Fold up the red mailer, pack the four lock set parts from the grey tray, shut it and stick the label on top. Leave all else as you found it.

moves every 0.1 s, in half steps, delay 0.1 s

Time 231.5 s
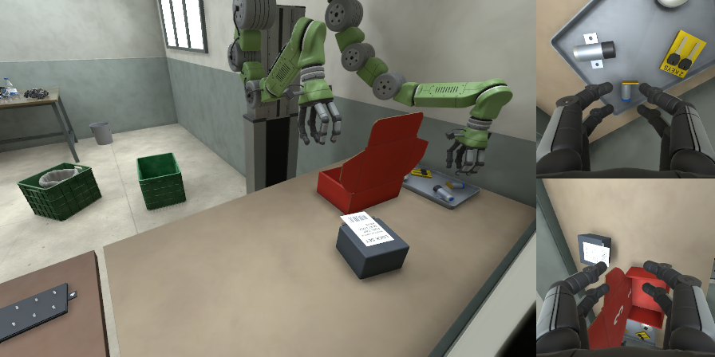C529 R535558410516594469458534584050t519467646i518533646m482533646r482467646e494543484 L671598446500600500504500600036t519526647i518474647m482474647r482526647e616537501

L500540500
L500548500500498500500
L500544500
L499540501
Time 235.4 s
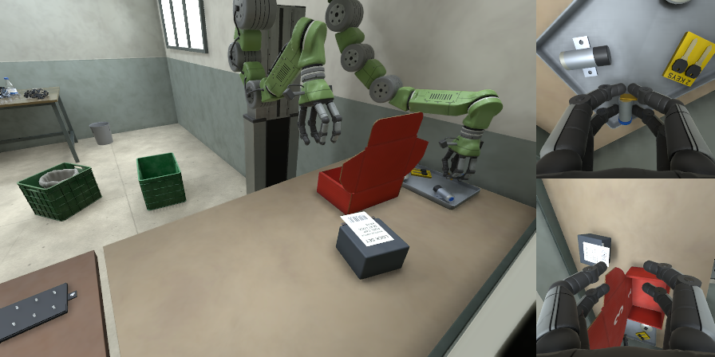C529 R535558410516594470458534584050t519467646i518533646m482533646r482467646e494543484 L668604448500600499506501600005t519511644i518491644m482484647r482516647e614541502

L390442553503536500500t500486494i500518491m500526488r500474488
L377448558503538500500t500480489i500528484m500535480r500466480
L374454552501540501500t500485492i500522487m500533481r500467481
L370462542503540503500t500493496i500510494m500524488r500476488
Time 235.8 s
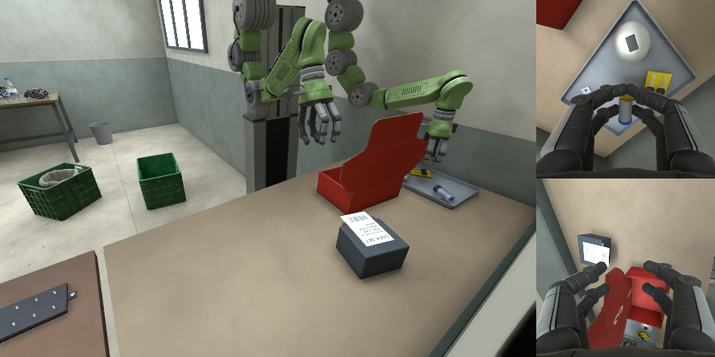C529 R535558410516594469458534584050t519467646i518533646m482533646r482467646e494543483 L642592460501600499535501594000t519506642i518496641m482485646r482515646e594550518

L366470524503540503500t500501500i500501500m500515494r500486494
L366484490503542503500t500508503i500491504m500504499r500496499
L370496460501542501500i500490504r500496499
L380504436501540501500t500504501i500493502m500506498r500494498
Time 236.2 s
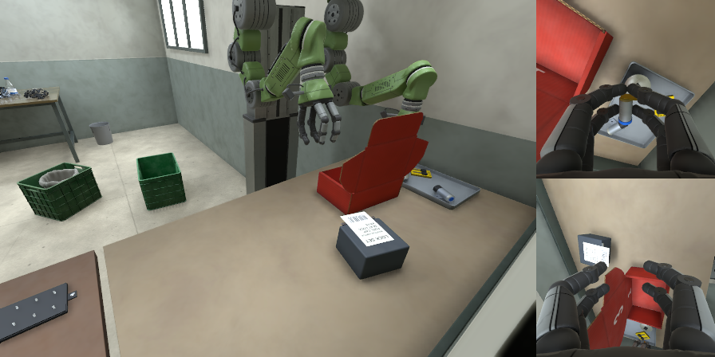C529 R535558410516594469458534584050t519467646i518533646m482533646r482467646e494543483 L618587460501600499557500582003t519511644i518492643m482484647r482516646e584550525

L391506422501538501500t500491496i500511494m500520491r500480491
L396508415500536503500t500482491i500525486m500531483r500468483
L397506416500536503500t500481490i500526484m500534480r500466480
L401506421499536501500t500487493i500518489m500533481r500467482
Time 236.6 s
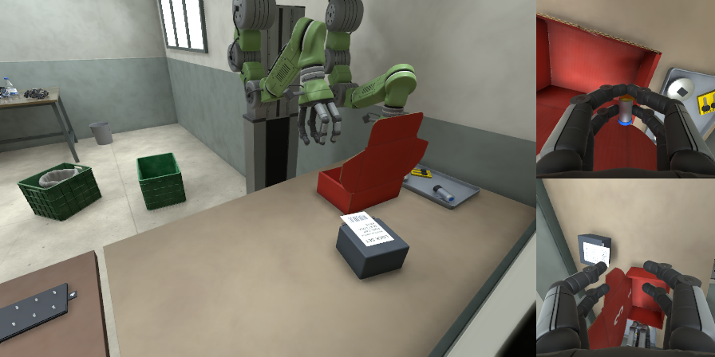C529 R535558409516594469458534584050t519467646i518533646m482533646r482467646e494543483 L596589444500600500577499564000t519507642i518496641m482485646r482515646e580550517

L413504429499532501500t500494497i500509496m500524489r500476489
L434504447499522501500t500501500i500499500m500515494r500486494
R500498503 L459502467499514501500t500508503i500490505m500504499r500496499
L480500486t500508503i500489504r500496499
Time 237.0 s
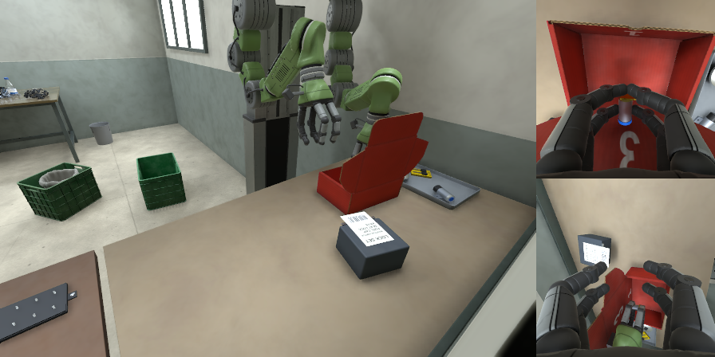C529 R535558409516594469458534584050t519467646i518533646m482533646r482467646e494543483 L579590429500600501588499547000t519509643i518494642m482485646r482516646e576547504

Lt500505502i500493503m500506498r500494498
L501498501497502500500t500492496i500511494m500520491r500480491
Lt500481491i500526486m500531483r500468483
L500498503t500480490i500527485m500534481r500466481
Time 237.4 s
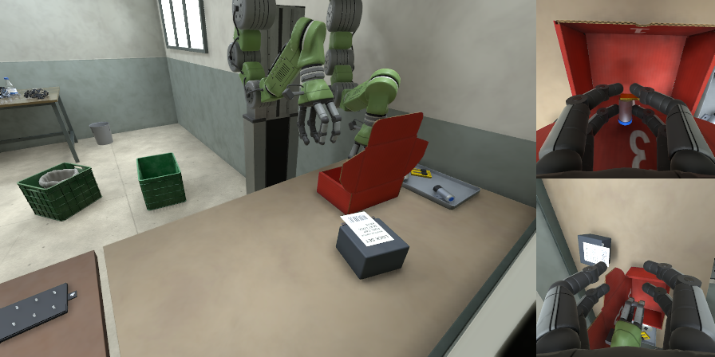C529 R535558409516594469458534584050t519467646i518533646m482533646r482467646e494543483 L579591429500600500589500546000t519509643i518493642m482485646r482515646e575547503

Lt500487493i500518489
Lt500493496i500510495m500526487r500475487
Lt500500499i500501500m500517493r500484494
Lt500507503i500491504m500507498r500494498
Lt500508503i500489505m500504499r500496499
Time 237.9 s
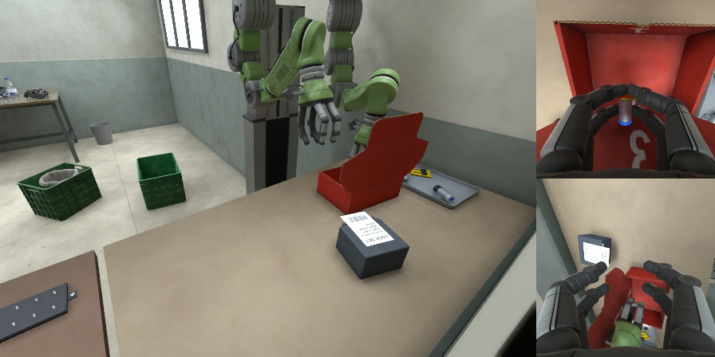C529 R535558409516594470458534584050t519467646i518533646m482533646r482467646e494543483 L578590429500600500589500546000t519508642i518496641m482485646r482515646e575548504

Li500490504
Lt500494497i500508496m500518492r500482492
Lt500482491i500524486m500530484r500470484
Lt500480490i500528484m500534481r500466481
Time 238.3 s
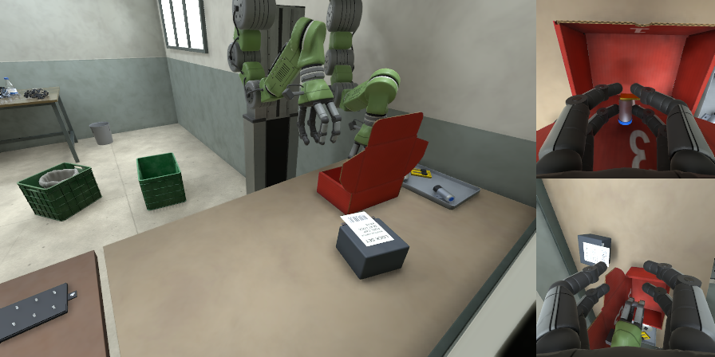C529 R535558409516594469458534584050t519467646i518533646m482533646r482467646e494543483 L578590429500600500589500546003t519511643i518491643m482485646r482516646e575548504

Lt500487494i500518490m500533482r500467482
Lt500495498i500508497m500524489r500476489
Lt500502501i500499501m500514494r500485495
Lt500509503i500489505m500504499r500496499
Li500489504m500504499
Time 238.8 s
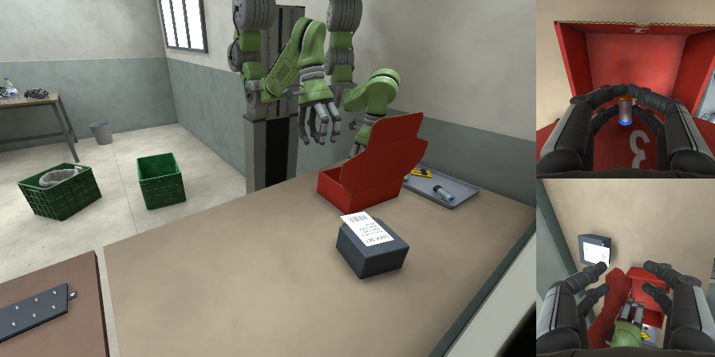C529 R535558409516594469458534584050t519467646i518533646m482533646r482467646e494543483 L578590429500600500589500546000t519510643i518494642m482485646r482516646e575548504

Lt500505502i500493503m500506498r500494498
Lt500491496i500512494m500520491r500480491
Lt500481491i500526486m500531483r500469483
Lt500480490i500527484m500534481r500466481
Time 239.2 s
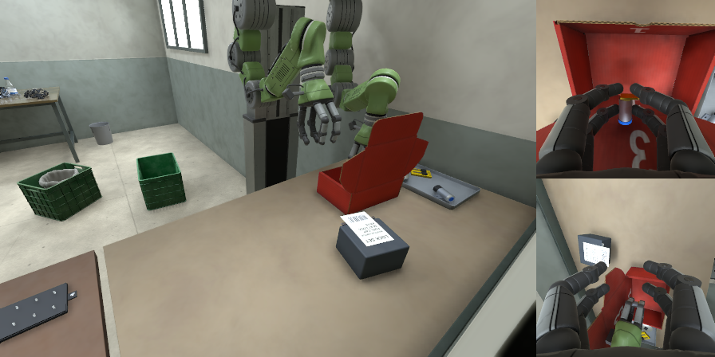C529 R535558409516594469458534584050t519467646i518533646m482533646r482467646e494543483 L578590429500600500589500546000t519507642i518496641m482485646r482515646e575548504

Lt500487494i500518490m500533482r500467482
Lt500494498i500508496m500524489r500476489
Lt500502501i500499501m500514495r500485495
Lt500509503i500489504m500504499r500496499
Li500489504
Lt500505502i500493503m500506498r500494498
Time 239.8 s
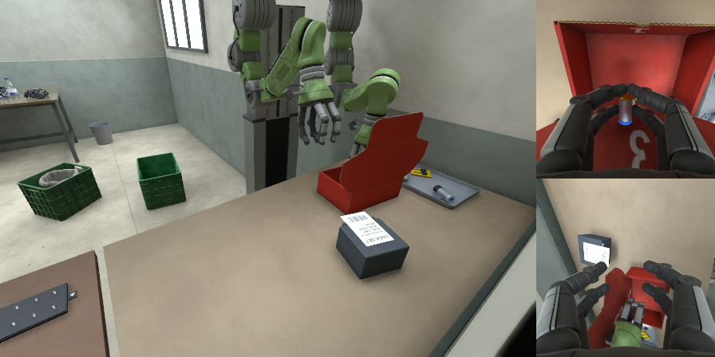C529 R535558409516594469458534584050t519467646i518533646m482533646r482467646e494543483 L578590429500600500589500546000t519510643i518494642m482485646r482516646e575548504

Lt500491496i500511495m500520491r500480491
Lt500481491i500526486m500531483r500468483
Lt500480490i500527484m500534481r500466481
Lt500487494i500518490m500533482r500467482
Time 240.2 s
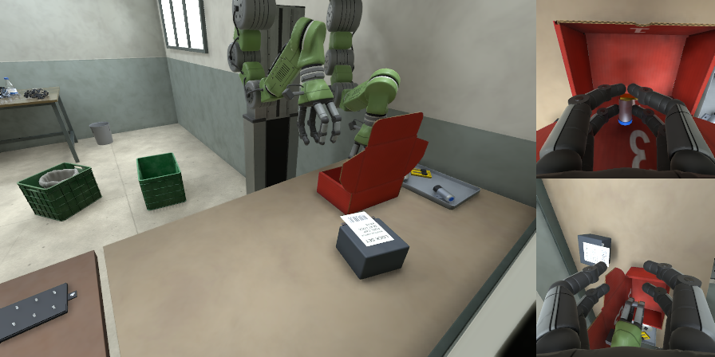C529 R535558409516594469458534584050t519467646i518533646m482533646r482467646e494543483 L578590429500600500589500546000t519507642i518496641m482485646r482515646e575548504

Lt500495497i500508496m500524489r500476489
L501514501t500502500i500499500m500514494r500485494
L501534501t500509503i500489504m500504499r500496499
L503552503t500508503
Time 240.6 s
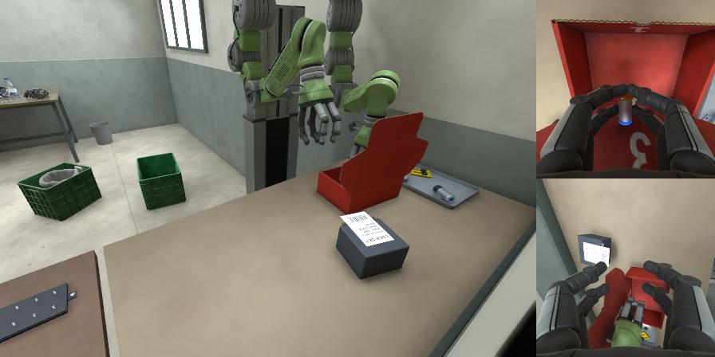C529 R535558409516594469458534584050t519467646i518533646m482533646r482467646e494543483 L579594429500600500589500546000t519510643i518494642m482484646r482515646e575549504

L500564503t500504502i500494503m500507498r500493498
L500568503t500490496i500513495m500521491r500479491
L500566503t500480490i500527485m500533482r500468482
L500552503t500481490i500526484m500534480r500466480
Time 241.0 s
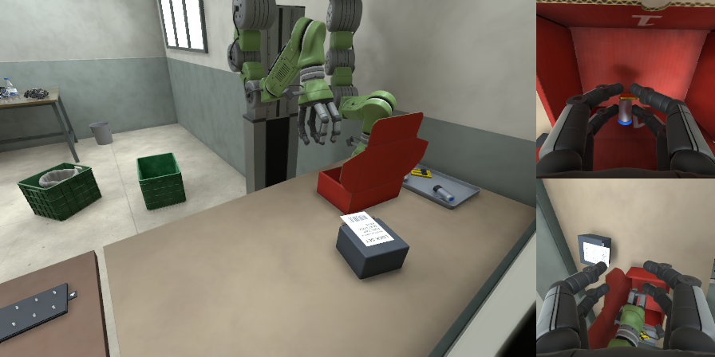C529 R535558409516594469458534584050t519467646i518533646m482533646r482467646e494543483 L579608429500600500589500546000t519507642i518496641m482485646r482515646e575552505

L500536503t500488494i500517490m500532482r500468482
L500526503t500495498i500507496m500523489r500477489
L500522503t500502501i500498502m500514495r500487495
L500512503t500509503i500489505m500504499r500496499
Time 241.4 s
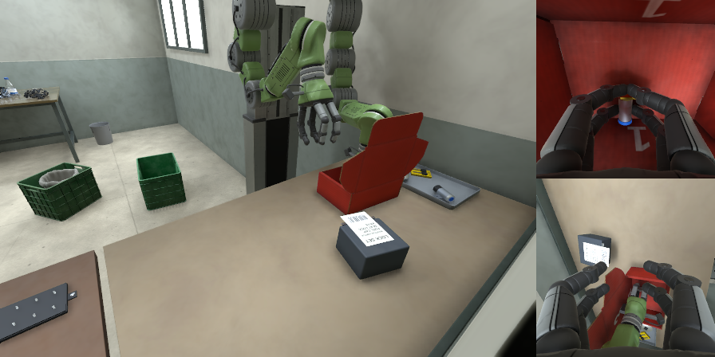C529 R535558409516594469458534584050t519467646i518533646m482533646r482467646e494543483 L579614429500600500589500546000t519507642i518496641m482485646r482515646e575553506

Li500489504r500496499
Lt500504501i500495501m500507497r500493497
Lt500490496i500513494m500521491r500479491
Lt500480490i500527485m500532482r500468482
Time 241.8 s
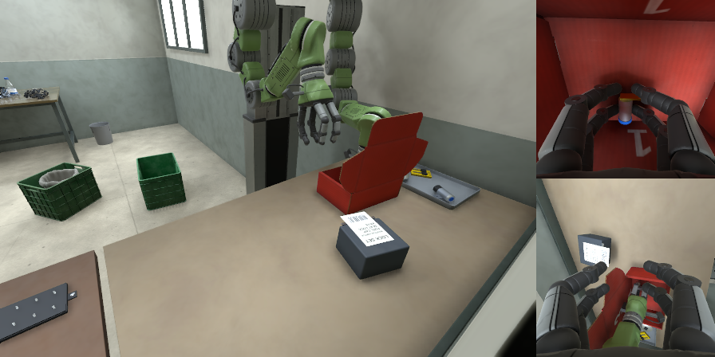C529 R535558409516594469458534584050t519467646i518533646m482533646r482467646e494543483 L579616429500600500589500546007t519512644i518490643m482485646r482516646e575553506

Lt500481490i500526485m500534480r500466480
Lt500488494i500517490m500532482r500468482
L501498501t500495498i500507496m500523489r500477489
Lt500502501i500498501m500514495r500487495
Lt500509503i500488505m500504499r500496499
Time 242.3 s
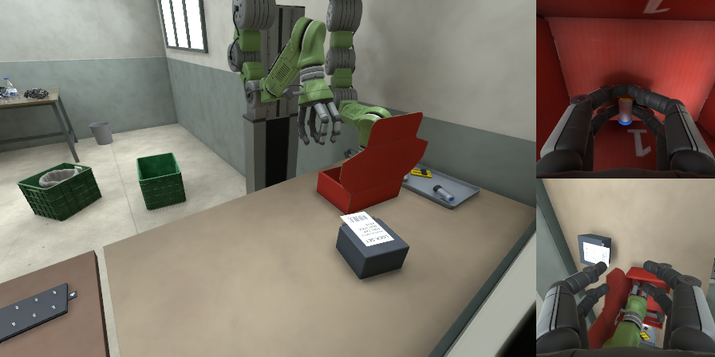C529 R535558409516594469458534584050t519467646i518533646m482533646r482467646e494543483 L579616429500600500589500546000t519507642i518496641m482485646r482515646e575553506

Lr500496499
Lt500504501i500495502m500507497r500493497
Lt500490496i500513494m500521491r500479491
Lt500480491i500527485m500532482r500468483
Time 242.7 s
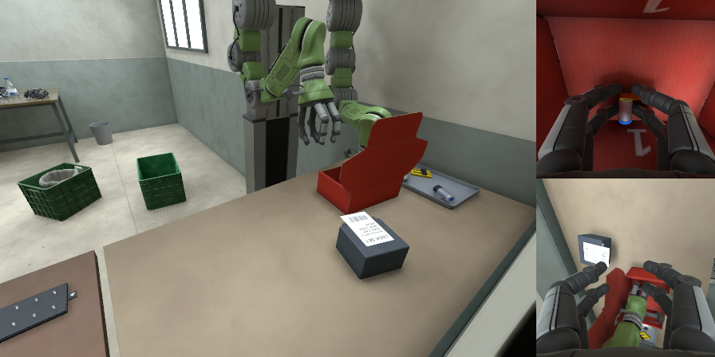C529 R535558409516594469458534584050t519467646i518533646m482533646r482467646e494543483 L579615429500600500589500546011t519514644i518487645m482485646r482516646e575553506

Lt500481491i500526485m500534481r500466481
Lt500489494i500517490m500531483r500469483
Lt500502500i500501499m500515493r500485493
Lt500519503i500480505m500494499r500506499
Lt500525504i500471506m500485500r500515500
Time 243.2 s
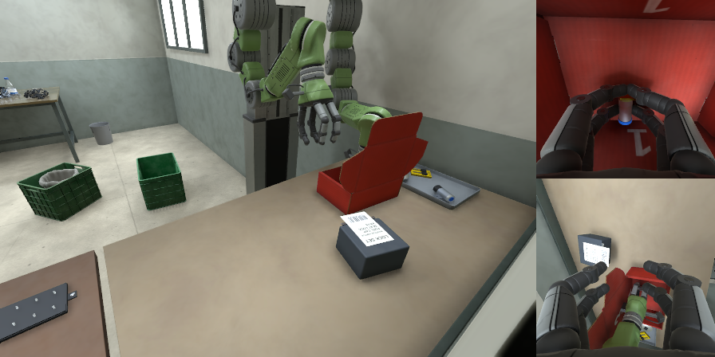C529 R535558409516594469458534584050t519467646i518533646m482533646r482467646e494543483 L579616429500600500589500546000t519507642i518496641m482485646r482515646e575553506

Lt500521504m500483501r500516501
Lt500510502i500486502m500487501
Lm500495501r500505501
Lt500499500r500501500
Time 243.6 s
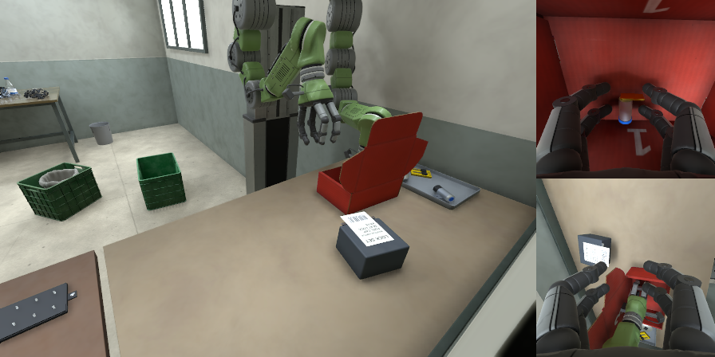C529 R535558409516594469458534584050t519467646i518533646m482533646r482467646e494543483 L579615429500600500589500546047t519532647i518469647m482469646r482531646e575553506

Lt500499500m500501500r500499500
L500498503i500501500
L500494503
L500484503
L500468503t500499500
L501450501
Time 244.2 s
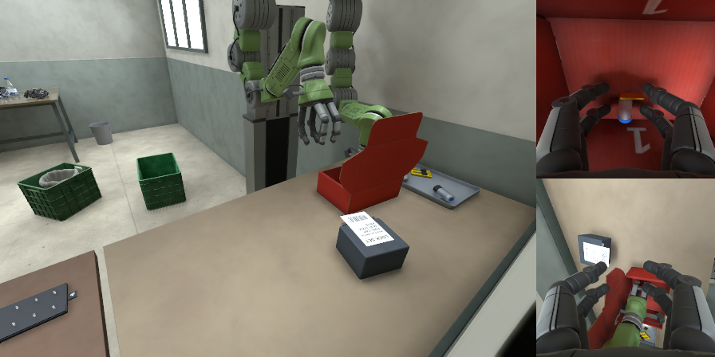C529 R535558409516594469458534584050t519467646i518533646m482533646r482467646e494543483 L579614429500600500589500546045t519531647i518469647m482470647r482530647e575553506

L501432501
L500414503
L508408509501502501500
L527414524501504501500
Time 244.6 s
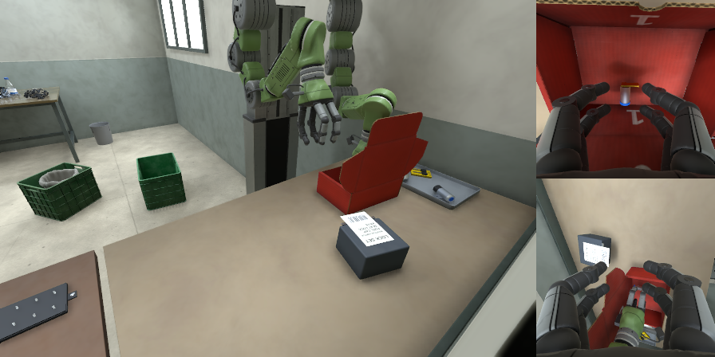C529 R535558409516594470458534584050t519467646i518533646m482533646r482467646e494543483 L579601429500600499589500546044t519530647i518470647m482470647r482530647e576551506

L554436545501506499500
L582468568501510499500
L600492581503512500500
L609500587503514500500
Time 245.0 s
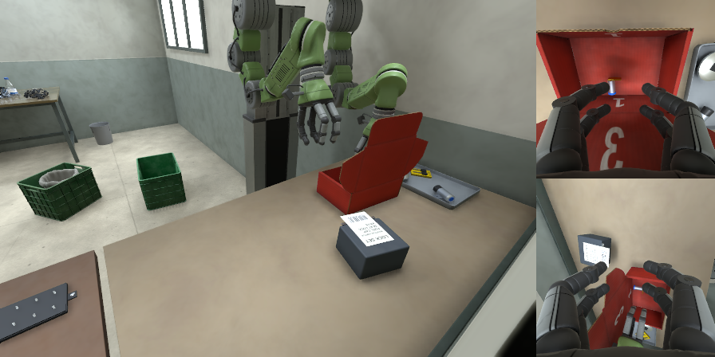C529 R535558409516594470458534584050t519467646i518533646m482533646r482467646e494543483 L592587439500600499591501540044t519530647i518470647m482470647r482530647e580549514

L609500587501514499500
L607500588501514499500
L610502580501514499500
L617506561501514499500
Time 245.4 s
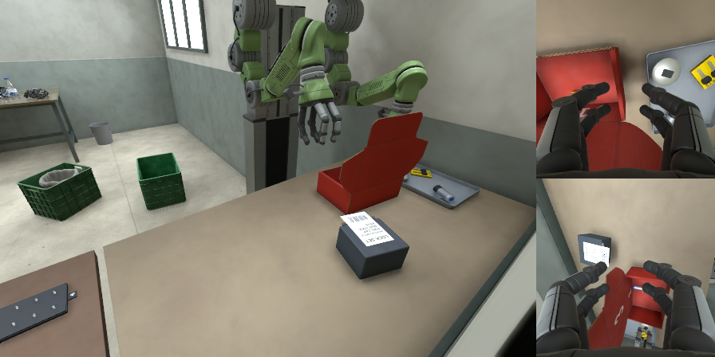C529 R535558410516594470458534584050t519467646i518533646m482533646r482467646e494543483 L614587457499600499595501531044t519530647i518470647m482470647r482530647e583549524

L624512534501514499500
L627518500501514499500
L615522462503514497500
L588528421500514497500
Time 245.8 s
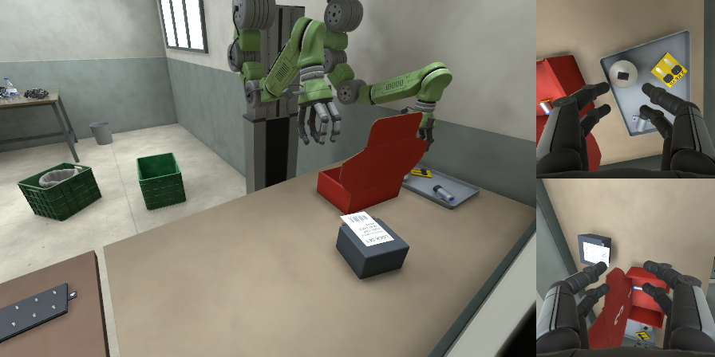C529 R535558410516594469458534584050t519467646i518533646m482533646r482467646e494543483 L640590461499600500598501522044t519530647i518470647m482470647r482530647e595546517

L561530397500514497500
L543526393499512496500
L530520408497510497500
L519514436
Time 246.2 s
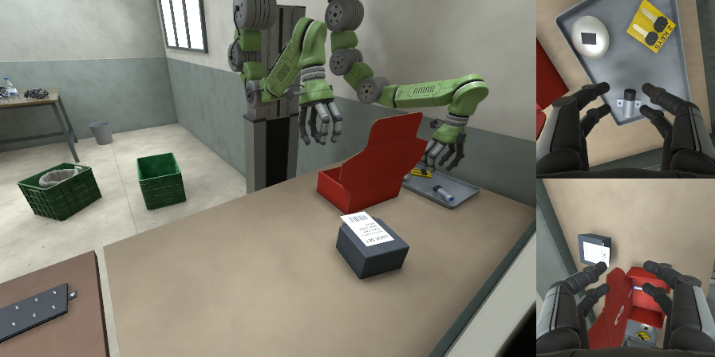C529 R535558409516594469458534584050t519467646i518533646m482533646r482467646e494543483 L652596443499600501599501514044t519530647i518470647m482470647r482530647e604541503

L511508463497504497500
L504502484
hold
hold
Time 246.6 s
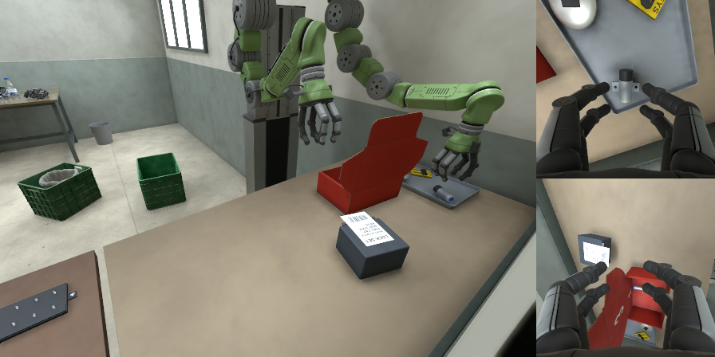C529 R535558410516594469458534584050t519467646i518533646m482533646r482467646e494543484 L655598434500600500599500510044t519530647i518470647m482470647r482530647e608537496

hold
L501518499
L503536497500498500500
L500544497
